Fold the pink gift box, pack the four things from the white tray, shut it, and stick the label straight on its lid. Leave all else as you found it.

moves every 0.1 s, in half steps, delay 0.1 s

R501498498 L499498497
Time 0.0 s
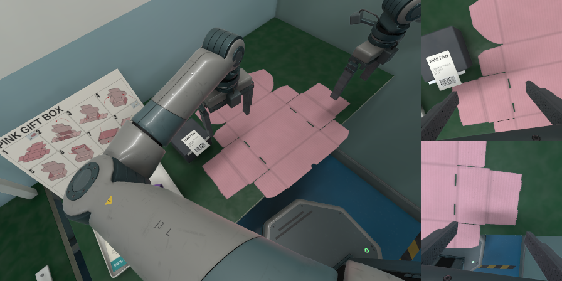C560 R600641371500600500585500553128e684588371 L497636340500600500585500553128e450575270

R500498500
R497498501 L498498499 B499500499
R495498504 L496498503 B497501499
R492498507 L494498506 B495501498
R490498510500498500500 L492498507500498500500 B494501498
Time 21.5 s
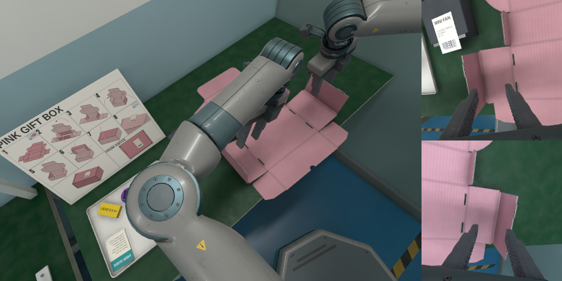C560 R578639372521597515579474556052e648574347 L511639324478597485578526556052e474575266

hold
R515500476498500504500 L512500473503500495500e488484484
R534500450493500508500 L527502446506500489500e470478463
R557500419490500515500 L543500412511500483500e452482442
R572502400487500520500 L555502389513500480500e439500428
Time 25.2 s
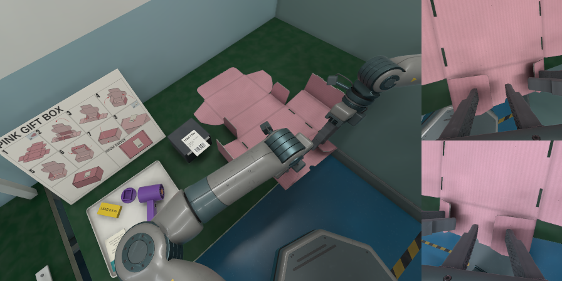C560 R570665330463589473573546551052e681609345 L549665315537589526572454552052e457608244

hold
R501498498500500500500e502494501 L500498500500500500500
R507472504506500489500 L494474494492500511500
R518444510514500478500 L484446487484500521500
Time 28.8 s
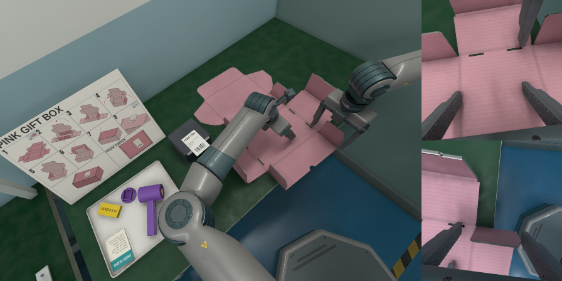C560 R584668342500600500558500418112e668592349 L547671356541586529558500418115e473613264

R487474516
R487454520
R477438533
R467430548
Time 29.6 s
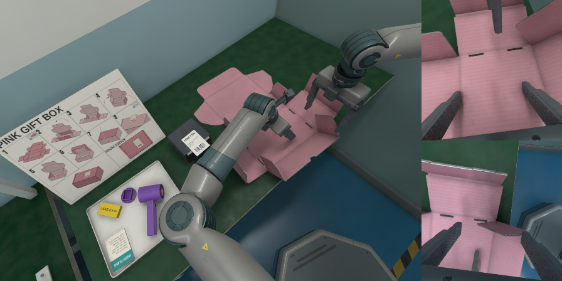C560 R575652353502600498557497418113e659584349 L547671356542586530558500418115e474613264

R451496569
R460506558
R466512545 L500500487498500504460e499492502
R469518536 L502464471495500504460e488466496
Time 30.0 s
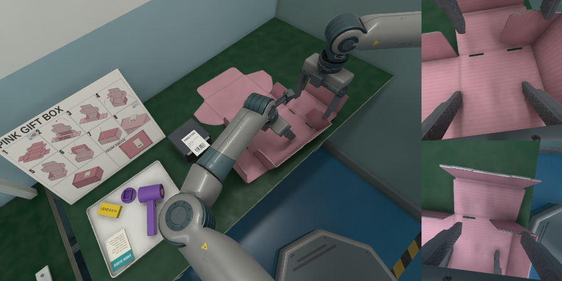C560 R568651363501600498558498418112e651584349 L547671355542586529558500418106e473613264

R475518525 L502426451494500506460
R483514514 L503390436496500507474
L499382422495502509500
L496390411495502509500
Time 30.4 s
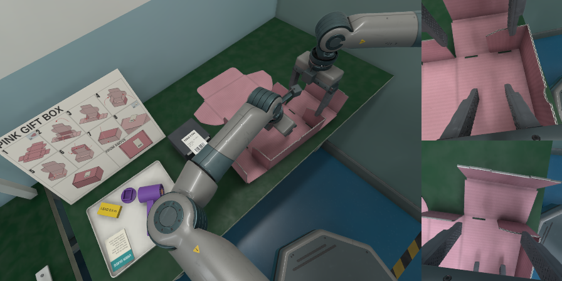C560 R565652366502600498558498418112e647585348 L547658347538588527558500419050e469603261

L492410400493502510500
L496434386491500509500e465442460
L497476387490500510500e469466461
L499528404493500510500e478496470
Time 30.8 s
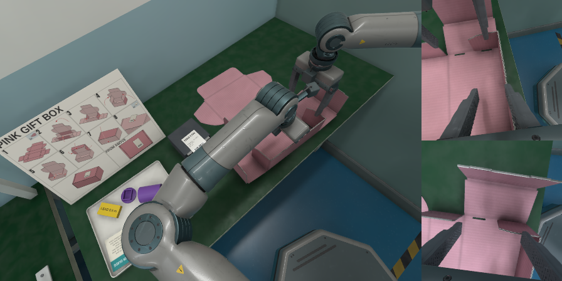C560 R565653366502600499558498418112e647585348 L546646330533591524558500419050e463594255

L501564435
L499580463
L498564487497502501460
L496540500497500501460
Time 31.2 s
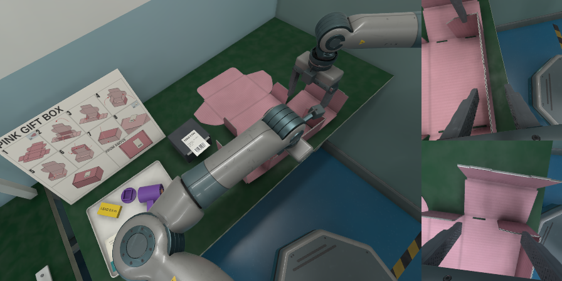C560 R565653366502600498558498418112e647585348 L546657322531592522558500418048e461599251

L497518505497500501460
L498504504500500500483
hold
hold
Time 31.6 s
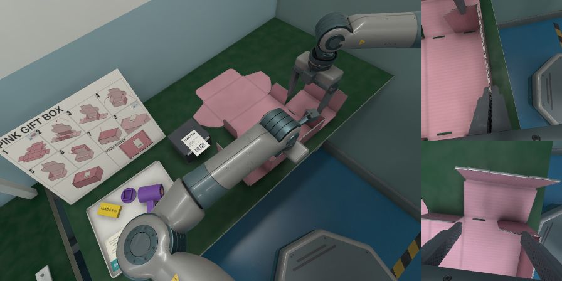C560 R565652366502600499558498418112e647585348 L545659323531593522559500419003e461600252

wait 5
L503502499
hold
hold
R485484524503500504492
R469464549
R450462580
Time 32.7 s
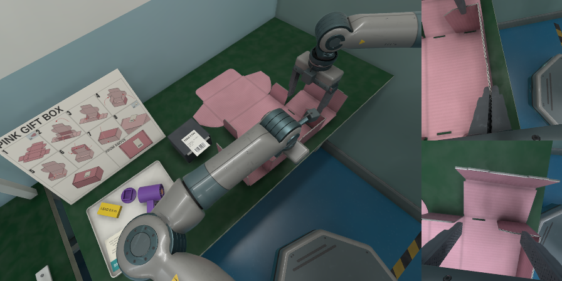C560 R565652367501600499558498418104e646585348 L545659323531593522559500419003e461600252

R440474595
R436502597
R440528590
R457566563
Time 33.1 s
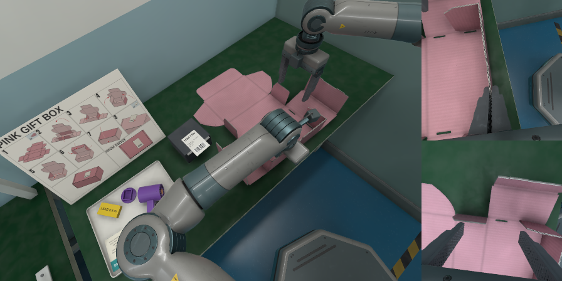C560 R554649383500600498558499418104e628585344 L545659323530593522558500419003e461600252

R479594534
R496602512
R504588502
R507556490
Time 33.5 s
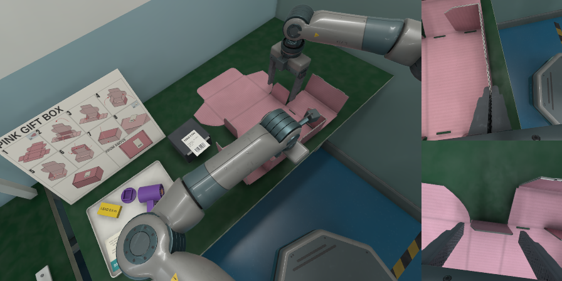C560 R550663389500600499558499418104e622593343 L545659323531593522558500419003e461600252

R512526482
R513502480
R511486483
R509472487
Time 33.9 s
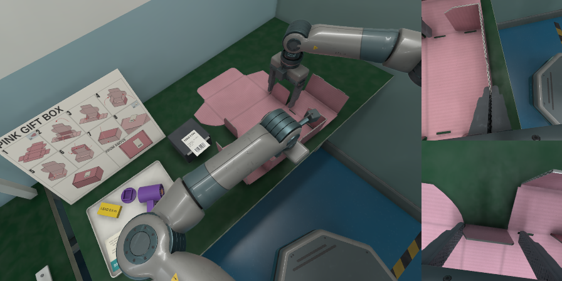C560 R551667387500600500558500418104e626594344 L545659323531593522558500418003e461600252

R513462484e516474504 Le502508501
R518452476
R524446468
R533444456
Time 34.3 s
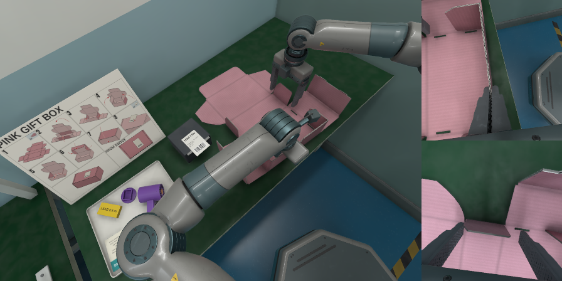C560 R553662385500600500558500418105e629591345 L545659322531593521556500417003e461600252

R537448447
R543456441
R543464437 L500502500
R544478435
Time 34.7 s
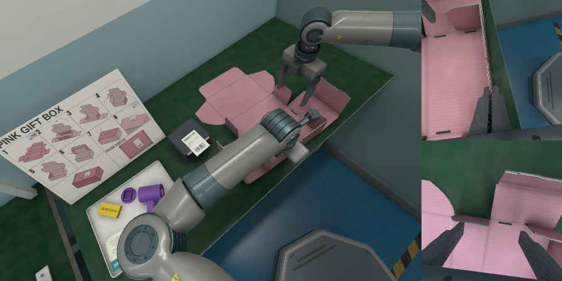C560 R559653377500600500558500418104e641585347 L545659323531593522557500418002e461600252

R542488439
R537498447
R531504455
R520508468
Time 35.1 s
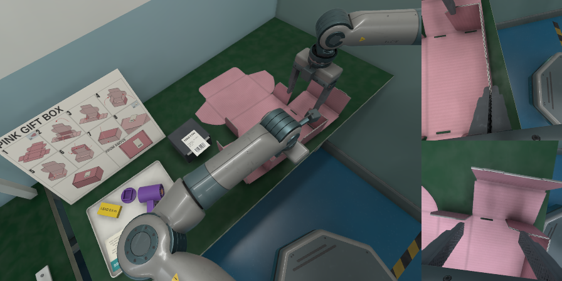C560 R565652368500600500558500418104e648584348 L545659323531593522557500418002e461600252

R510510478500500500460
R501510485
R498512492 L500502500498498499527
hold
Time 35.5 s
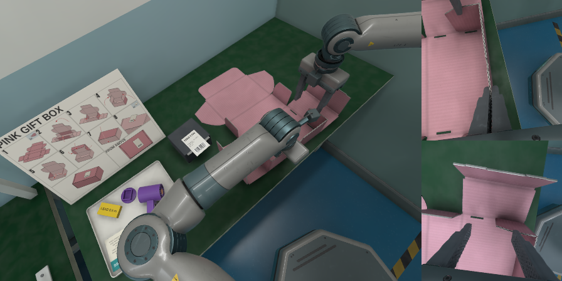C560 R567652364500600500558500418065e651584349 L545659323531593521557499418003e461600252

hold
hold
L499490497500498500500
R497506501 L484448491493484501500
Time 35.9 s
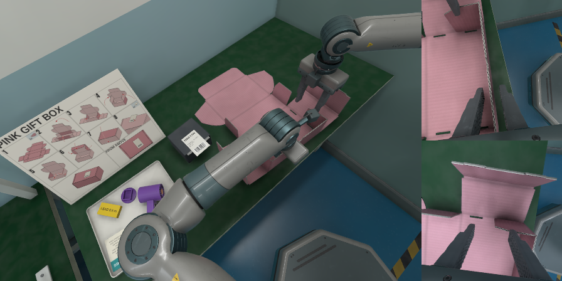C560 R567653363501600499558499418064e650584349 L545659323531593521558499418030e461600252

L467406485487466500500e488436489
L447394480485444494500e475430466
L430412478485426490500
L414438478485414485500
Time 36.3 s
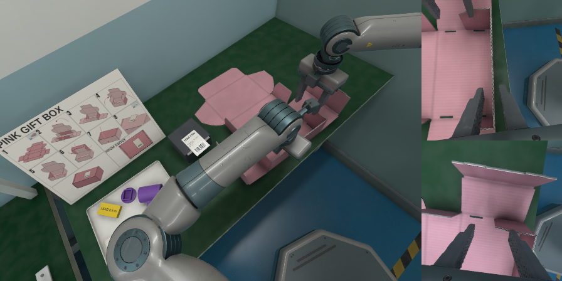C560 R567653363501600499558499418065e650584349 L541648321529593521569495428030e460593250

L405452478486410483500
L402458479488408484500
L400462483488408484537
L397472492490410481500
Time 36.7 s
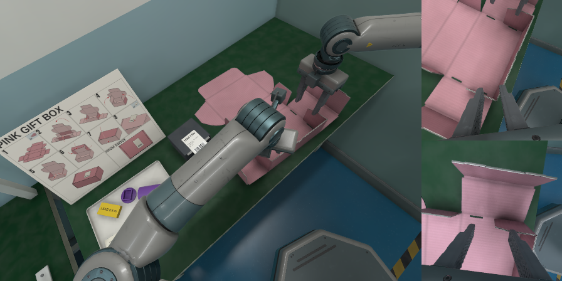C560 R567653363501600499558499418065e650584349 L525639317524593528596483476030e451587235

L394484506494410477500e471502427
L388496522499410472500e472510426
L387506532502414471500e478514436
L401508533503426474500
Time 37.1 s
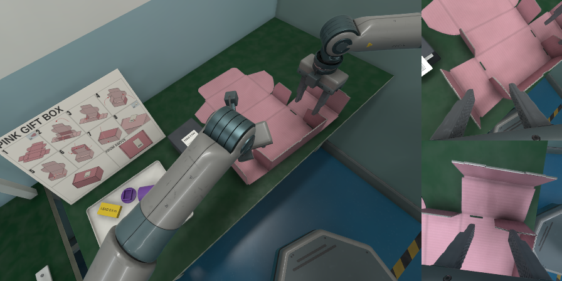C560 R567653363501600499558499418065e650584349 L507636318520591537592470526067e447588223

L422510526502442479500
L452504517502462488500
hold
hold
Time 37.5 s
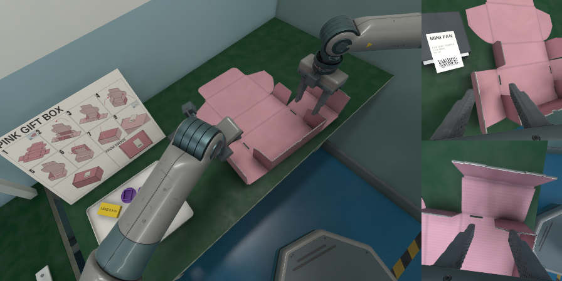C560 R567653363501600499558499418065e650584349 L495638322518588543576460551067e446590218

hold
hold
L524496490499518506500
L549492481498536512500
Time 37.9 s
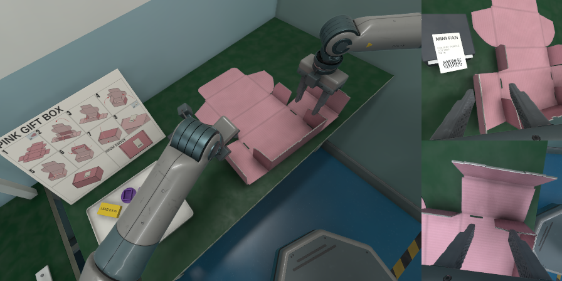C560 R567653363501600499558499418065e650584349 L495638322517588544576460552067e445590218

L581488469498558521500
L601486461497572526500
L611488462498582529500
L614496470501588528494e527480572
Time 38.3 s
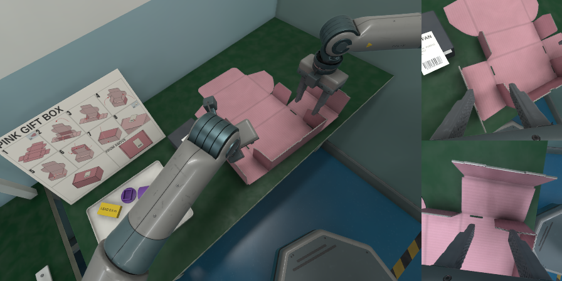C560 R567653363501600499558499418065e650584349 L506636318520591537591469527067e447588222

L610508489506590523500
L606518505510592519500
L603526515512592516494
L600530520514590517500
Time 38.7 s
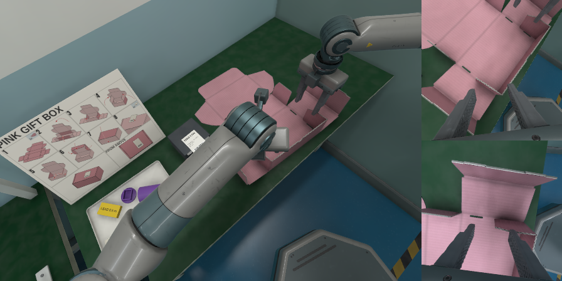C560 R567653363501600499558499418065e650584349 L526638317525593528594484471055e452587236

L598530521515590515494
L595536522515588515500
L589558525514574512494e545532572
L578582528511556508500
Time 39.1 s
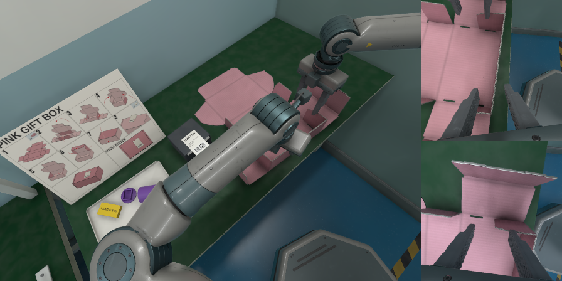C560 R567653363501600499558499418065e650584349 L541644321529593522570495429043e459591249

L560590528509536505493
L542578523508522502500
L525552513506512501494
L512526507
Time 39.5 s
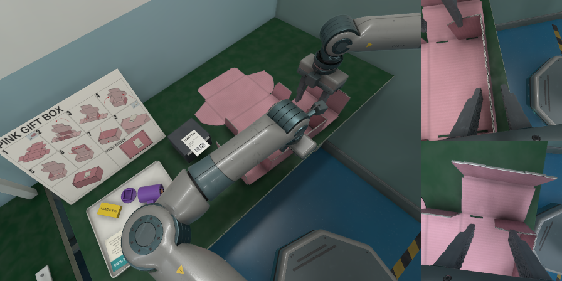C560 R567653363501600499558499418065e650584349 L549657325531593521558499418030e464597255

L505508503503502499494
hold
L501500498500500500494
hold
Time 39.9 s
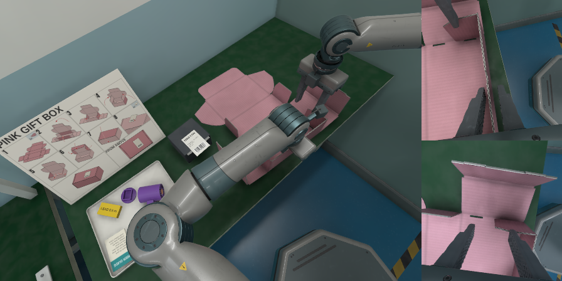C560 R567653363501600499558499418064e650584349 L550659325531593521557500417018e464600256

L500498500500498500494
L500498500
L500498500500500500496
hold
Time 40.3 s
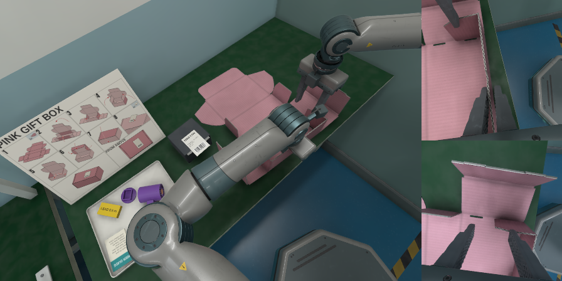C560 R567653363501600499558499418064e650584349 L550659325531593522557500418005e464600256

L501500498500500500497
hold
hold
hold
